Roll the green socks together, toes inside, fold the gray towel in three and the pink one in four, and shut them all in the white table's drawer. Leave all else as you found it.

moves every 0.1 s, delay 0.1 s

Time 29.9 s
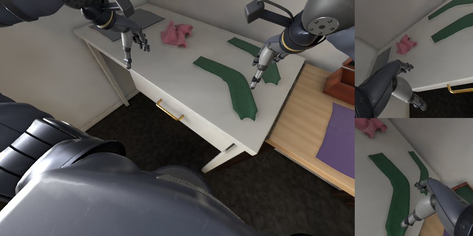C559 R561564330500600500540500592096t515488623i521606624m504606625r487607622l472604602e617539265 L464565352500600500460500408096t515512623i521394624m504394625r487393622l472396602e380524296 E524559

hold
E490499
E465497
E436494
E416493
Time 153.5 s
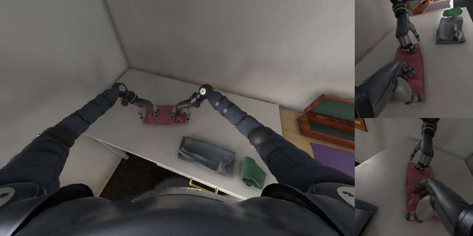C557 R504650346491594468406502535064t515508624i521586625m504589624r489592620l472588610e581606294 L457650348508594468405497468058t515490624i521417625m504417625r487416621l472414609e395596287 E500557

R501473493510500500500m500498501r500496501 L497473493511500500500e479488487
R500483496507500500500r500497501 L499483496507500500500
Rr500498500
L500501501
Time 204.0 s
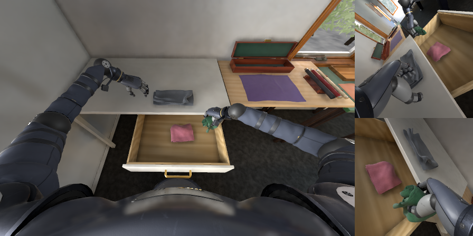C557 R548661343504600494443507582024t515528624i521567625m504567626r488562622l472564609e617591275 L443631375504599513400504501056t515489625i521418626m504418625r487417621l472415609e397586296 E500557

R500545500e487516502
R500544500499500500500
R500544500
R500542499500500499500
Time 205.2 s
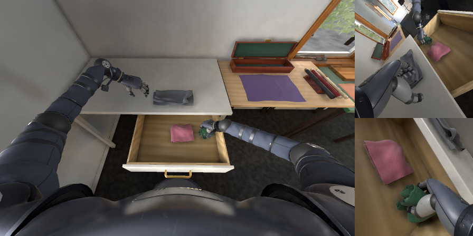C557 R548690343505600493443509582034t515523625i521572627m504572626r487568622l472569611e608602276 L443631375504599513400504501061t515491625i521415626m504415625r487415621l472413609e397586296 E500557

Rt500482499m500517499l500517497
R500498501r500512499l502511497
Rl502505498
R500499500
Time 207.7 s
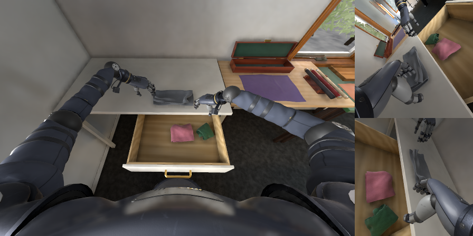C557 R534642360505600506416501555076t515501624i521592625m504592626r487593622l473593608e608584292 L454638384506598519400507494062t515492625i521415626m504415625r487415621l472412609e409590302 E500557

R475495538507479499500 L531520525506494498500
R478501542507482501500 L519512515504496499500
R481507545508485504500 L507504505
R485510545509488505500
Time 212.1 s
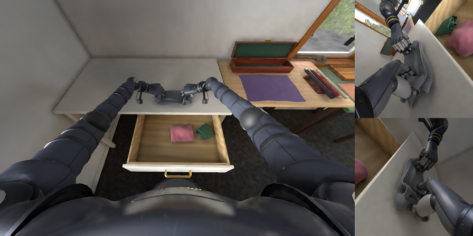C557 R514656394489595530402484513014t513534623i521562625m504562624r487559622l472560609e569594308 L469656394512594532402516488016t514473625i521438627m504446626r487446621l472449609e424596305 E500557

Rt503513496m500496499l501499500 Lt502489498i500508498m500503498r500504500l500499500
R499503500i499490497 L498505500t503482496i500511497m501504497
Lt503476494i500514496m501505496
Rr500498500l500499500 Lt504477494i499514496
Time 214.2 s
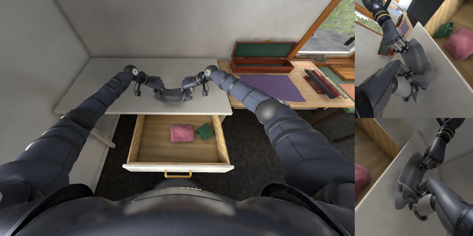C557 R514640389500596528401496513012t514535623i522562626m504561625r488556623l472557609e581584309 L469640389500596530401504488006t514466624i521443626m503446626r488452622l472451609e413591303 E500557

R502500500t502515495
R505499487498499499500 L502499488498501501500
R510499468496497499500 L507498468496504501500
R514499455495495499500 L510499455494505501500e478504486
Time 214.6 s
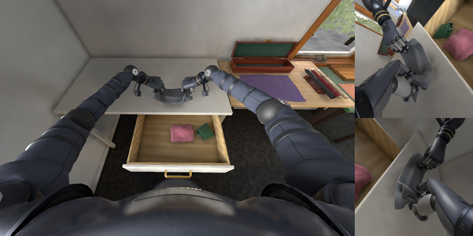C557 R515640387500596527401497513012t514535624i522562626m504561625r487556622l472556609e583584308 L470640387500596528401503488006t514466624i521443626m503446626r488452622l472451609e412591302 E500557

R515499450494495499500 L511499451493505502500e478502486
R514501450493495499500 L509501450493506502500
R512504451493494499500 L508505451493506501500
R509507451493495499500 L506507452493504501500
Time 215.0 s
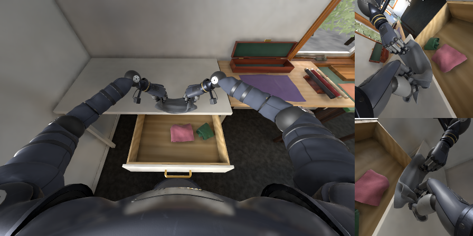C557 R520640364500598518400499504012t515535624i522562626m504561625r487555622l472556609e600585299 L475640364500598519400501497006t514465624i521443626m503446626r488452622l472451609e402594295 E500557

R508510451494497499500e523499481 L504509451493503501500
R506513451494499499500 L502512450494502501500
R505515451494500499500 L501515451495500500500
R503517452495500499500 L499518452495500500500
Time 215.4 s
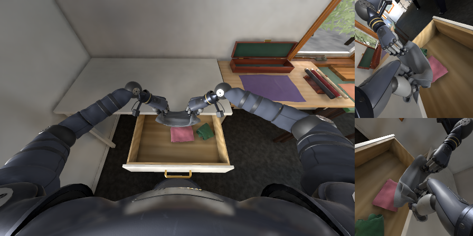C557 R523644345500599511400500501012t515535624i522562626m504561625r487555622l472556609e607586292 L477644346500599512400500501006t515465624i521442626m503447626r488452622l472451609e397596289 E500557

R502518453495500500500 L498519453494500501500
R502523455494499500500 L498523455494500501500
R502527458494500500500 L498527457494500501500
R501534464495500499500 L498534463495500500500
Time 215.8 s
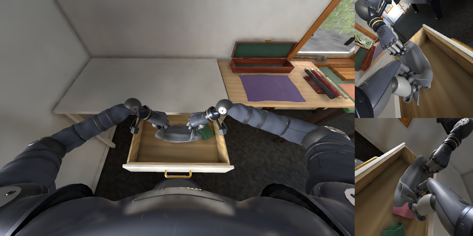C557 R523652325500600504400500500012t515535624i522562626m504561625r487555622l472556609e613589284 L477652326500600504400500501006t515465624i521442626m503447626r488453622l472451609e391600279 E500557

R501541472e500513489 L498541472
R501547482e495515492 L498547482
R502550491 L498550491
R502547493 L498547493
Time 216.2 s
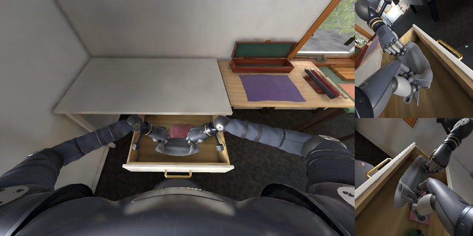C557 R523671312500600500400500501012t515535624i522562626m504561625r487555622l472556609e611597279 L478671313501600500400501501006t515465624i521442626m503447626r488453622l472451609e392607270 E500557

R502540492 L498540492
R502535489 L498534489
R502532488 L498532487e505508495
R502523491 L498523490
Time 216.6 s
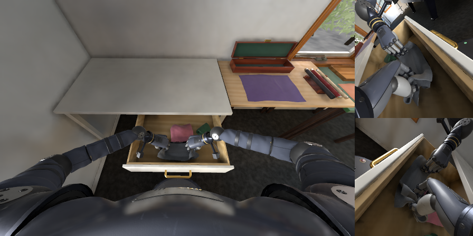C557 R523686309500600499400500500012t515535624i522562626m504561625r487555622l472556609e608602276 L477686310501600500400501501006t515465624i521442626m503447626r488453622l472451609e394611268 E500557

R502511496
L498503500
hold
hold
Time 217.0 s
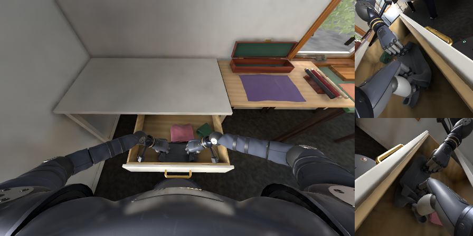C557 R523691307500600500400500501012t515535624i522562626m504561625r487555622l472556609e607604275 L477691307501600500400501501006t515465624i521442626m503447626r488453622l472451609e395612267 E500557

R504500500t501512496i499489497m500497499r500501500l500501500 L496501500t502484495i499510497m501506498r499498500l499498500
R505500500t500499499i499501499m500507500r500511501l498512502 L495501500t501499499i500497499m501492500r498485502l497489502
R506501500t500482501i500515499m500517500r500519501l499524501 L494500500t500517500i500481500m501480500r499474502l498472502
R506501500t500475501i500520499m500521500r501522500l500526500 L493500500t499525500i500477499m501471499r499467500l500470500
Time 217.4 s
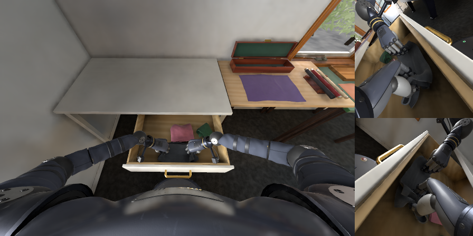C557 R523691307500600500400500501014t515535624i521564627m504563625r487558622l472559610e607604275 L477691307501600500400501501008t516465624i521440627m503445626r487449622l471447610e395612267 E500557

R505500500t500475500i500519499m500518500 L495500500t499526500i500478498m500476499r501480498l502478499
R504499500t500488500i500510500m500509500r500512499l501509498 L497499500t500513500i500489499m500487499r502490498l501488498
R504499500i500503500 L497499500i500497500r501495499l502494498
R504499500i500499500 L496499500
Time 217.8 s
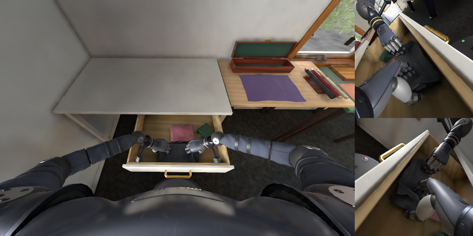C557 R526691307501600500400501501062t515508624i521586626m504585625r488582622l472586610e609603274 L474691307500600500400500501061t515492625i521415625m504416625r487418622l471416610e393611266 E500557

R504499500t500501500 L496500500t500499500i500501500
R504499500 L496500501
R504500500 L496499501
R504497500 L495497500
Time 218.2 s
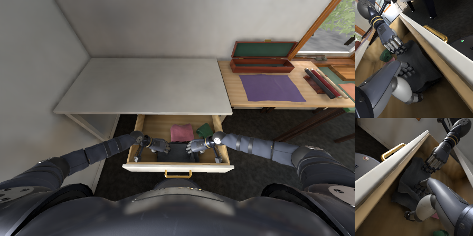C557 R528691307501600500400501500061t515509624i521585625m504585625r487585622l472587609e610602274 L473691307500600500400500501060t515491625i521416626m504416625r487415622l472414609e393610266 E500557

R505485500 L494485500
R507473500 L493473500
R508467500 L493466500
R507468500 L493468499
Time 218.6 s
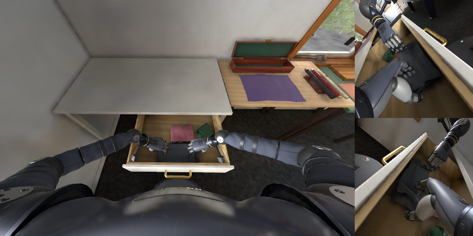C557 R530685307501600500400501500061t515509624i521584625m504585625r487585622l472587609e613599273 L470685307500600500400500501060t515491625i521416625m504416625r487415622l472413609e389607265 E500557

R504480500 L495480500
hold
hold
hold
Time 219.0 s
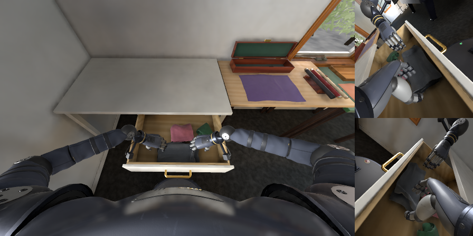C557 R532676307501600500400501500061t515509624i521584625m504585625r487585622l472587609e617595272 L468676307500600500400500501060t515491625i521416625m504416625r487415622l472413609e385603265 E500557

R501478498t500504500i500496500m500496500r500496500l501495500e508487501 L499479502
R502458495500501500500t500512500i500488500m500488500r500488500l501487500 L496459504
R504460490499509501500t500512500i500488500m500488500r500488500l500488500 L489453508500499500500
R506474485497517501500t500511500i500488500m500488500r500488500l500488500 L482457512500497500500
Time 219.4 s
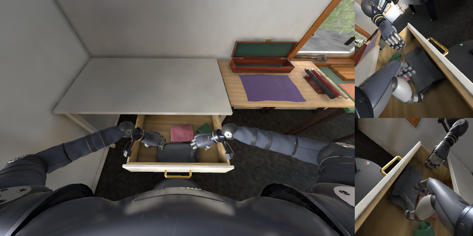C557 R532665305500600500400500503046t515516625i521577626m504577625r487577622l473578609e622588270 L467665309500600500400500501060t515491625i521416625m504416625r487415622l472413609e380597266 E500557

R508482480496522501500t500510500i500487500m500488500r500487500l500488500 L475463518500494499500
R509486477496524501500t500510500i500488500m500488500r500488500l500489500 L469469522500492498500
R509490476496524501500t500510500i500494500m500494500r500494499l500495500 L465473524500491498500
R510492473496523502500t500504500i500496500m500495500r500497499l500497500 L464475524500491498500
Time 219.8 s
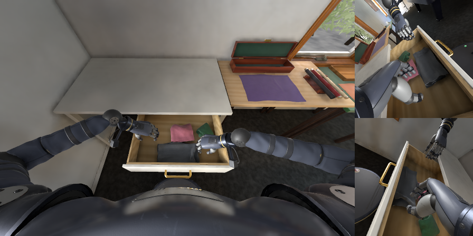C557 R536657296498600495406500535019t515529625i521562626m504562626r487562622l472564609e629583258 L455649317502600501400502491060t515491625i521416625m504416625r487415622l472413609e373587263 E500557

R511497464494520505500t500504500 L465476524500492498500
R513502456493516509500t500503499i500496499m500498499r500499500 L465475525500492498500
R514506454493513510500t501509497i500495498m500497498 L466475524500492498500
R513508455494511510500t500501500i499500500m499500500 L468477523501492498500
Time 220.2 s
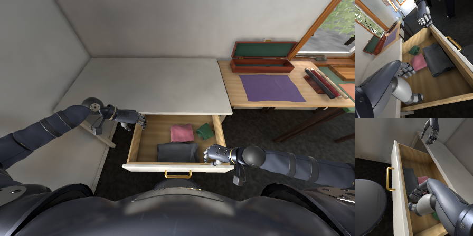C557 R541657280486598488420496559010t515534624i521558625m504559625r487560621l472562609e635574244 L440638328505600502402505479060t515491625i521416625m504416625r487415622l472413609e369579260 E500557

R509510464495509508500i500502501m500501501 L473482519501493498500
R506511475497508506500m500501501 L479486514500495499500
R505511481499507504500 L483488512500496500500
R505512482499506504500 L485489512500497500500
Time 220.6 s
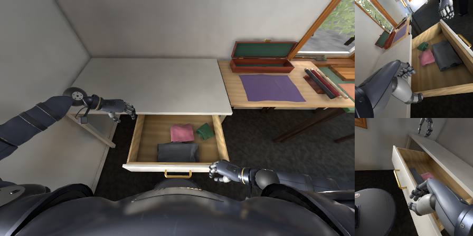C557 R544660267474595485428491569010t515534624i521559626m504559625r487560621l472562609e636571238 L430632334508600503405508470060t515491625i521416625m504416625r487415622l472413609e368577259 E500557

R503517486501507504500 L488491509500497499500
R501528492505509502500 L493495504
R501535498508510501500
R501533507511512500500 L500500499
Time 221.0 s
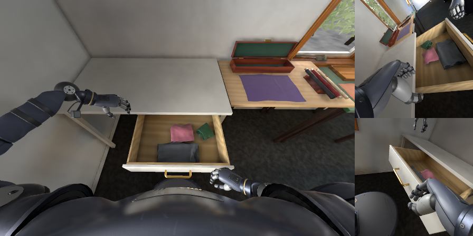C557 R545670262468594493438485577010t515534624i521559626m504559625r487560621l472562609e630581216 L425628338508600503406509467060t515491625i521416625m504416625r487415622l472413609e367575259 E500557

R501526516512513500500
R501518523512513500500
R501511529512513500500
R501508536512512500500
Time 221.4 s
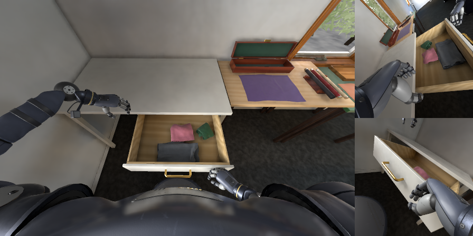C557 R545680270468593515453470583010t515534624i521559626m504559625r488559621l473562609e610595194 L425628338508600503406509467060t515491625i521416625m504416625r487415622l472413609e367575260 E500557

R500506542511512500500
R500504548511512500500r499502501
R500502552510511499500e460534507
R500501555510511499500e461534514
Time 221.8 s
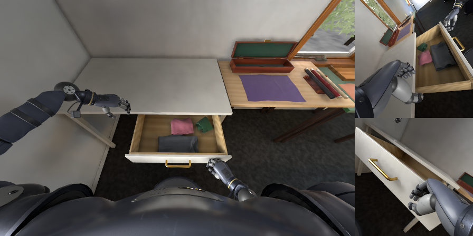C557 R545683288472589536468456584010t515534624i521559626m504559625r488559621l473562609e591609191 L425628338508600503406509467060t515491625i521416625m504416625r487415622l472413609e367575260 E500557

R500501555510511499500r499503501e458534518
R500501555510511499500e454532521
R499500555510510499500e450530526
R499500555509510498500e451527532
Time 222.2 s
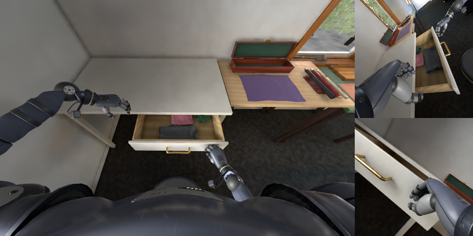C557 R545684311481583553481444581010t515534624i521559626m504558625r488558621l473562609e571623199 L425628338508600503406509467060t515491625i521416625m504416625r487415622l472413609e367575259 E500557

R499500555507510498500m500502500r499505501
R499500555506510499500
R500501555505509499500m499503501
R500501556504509499500m499504502e472511548
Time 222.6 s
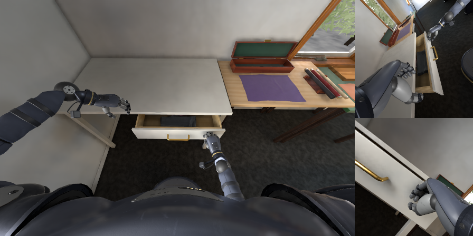C557 R545684331490578562490437577009t515534624i521559626m504557624r487560622l473562609e556630211 L425628338508600503406509467060t515491625i521416625m504416625r487415622l472413609e367575259 E500557

R500500554503509499500e475507549
R500500546502507499500m499505502r500502500e480504543
R500500536501505499500r501499500e488502534
R501499525m500505502r501497499e497501524
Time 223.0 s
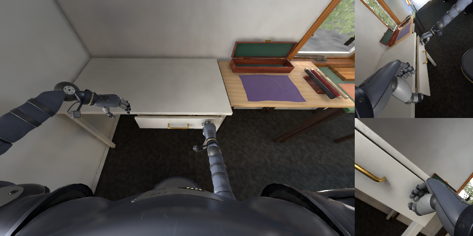C557 R545685354499575567499433575009t515534624i521559626m504558625r487563622l473562609e544633234 L425628338508600503406509467060t515491625i521416625m504416625r487415622l472413609e367575259 E500557

R501499518m500505502e502500517
R501499510e503500510
Re502500504
R500500501m500506502
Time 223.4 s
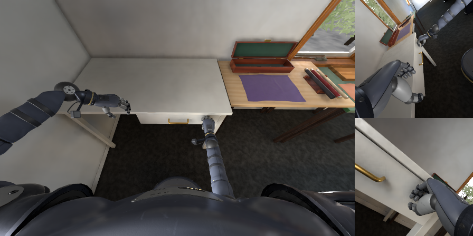C557 R545684361500575567500433575010t515534624i521559626m504558625r488560621l473562609e544633238 L425628338508600503406509467060t515491625i521416625m504416625r487415622l472413609e367575259 E500557

hold
Rt500499500i500501500m500507502r500501500l500501500
R500495489t500491500i500510500m500517501r500509500l500509500
R499487471498500500500t500485500i500515500m500525500r500511500l499514500
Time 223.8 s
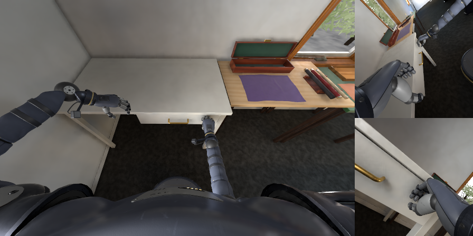C557 R546684360500575567500433575011t515534624i521560626m504560626r488561621l473563609e544633238 L425628338508600503406509467060t515491625i521416625m504416625r487415622l472413609e367575259 E500557

R499484459497500500500m500516499r500511500l500511500
R499482456497500500500m500502499r500508500l500507500
R500482456497500500500m500495500
R500483458497500500500m500495500
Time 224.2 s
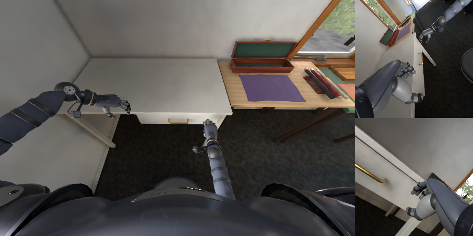C557 R545677343501577564500436577042t515520624i521574626m504578625r488574621l472576609e547632221 L425628338508600503406509467060t515491625i521416625m504416625r487415622l472413609e367575260 E500557

R499488471
R499495488
hold
R501501501
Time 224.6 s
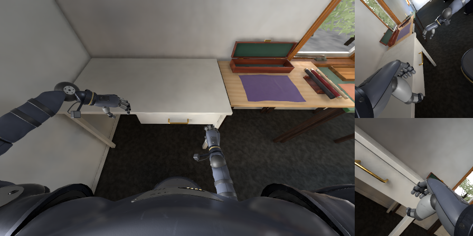C557 R545673333501578562500438578041t515519624i521574626m504575625r488575621l472577609e549628208 L425628338508600503406509467060t515491625i521416625m504416625r487415622l472413609e367575259 E500557

hold
hold
hold
hold
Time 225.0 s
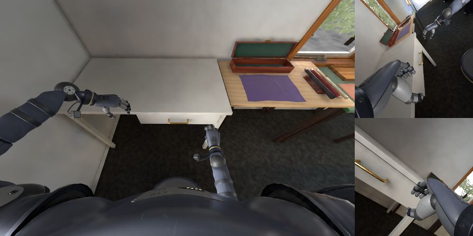C557 R545673333501578562500438578041t515519624i521574626m504575625r488575621l472577609e549628208 L425628338508600503406509467060t515491625i521416625m504416625r487415622l472413609e367575259 E500557

R501500500
hold
hold
hold
hold
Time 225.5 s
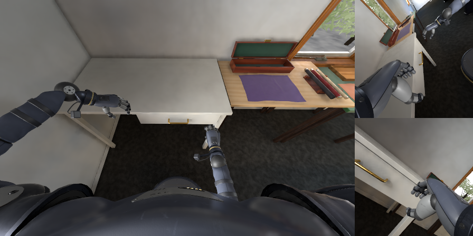C557 R546673333501578562500438578041t515519624i521574626m504575625r488575621l472577609e550628208 L425628338508600503406509467060t515491625i521416625m504416625r487415622l472413609e367575259 E500557

hold
hold
hold
hold
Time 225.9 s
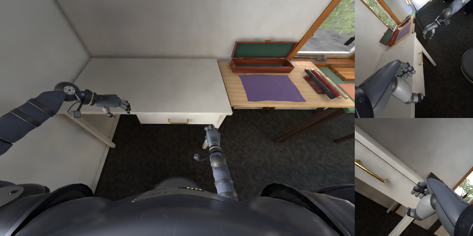C557 R546673333501578562500438578041t515519624i521574626m504575625r488575621l472577609e550628208 L425628338508600503406509467060t515491625i521416625m504416625r487415622l472413609e367575259 E500557

hold
hold
hold
hold
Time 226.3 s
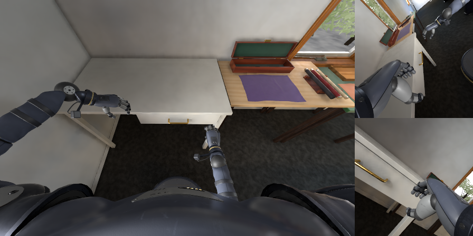C557 R546673333501578562500438578041t515519624i521574626m504575625r488575621l472577609e550628208 L425628338508600503406509467060t515491625i521416625m504416625r487415622l472413609e367575259 E500557

done
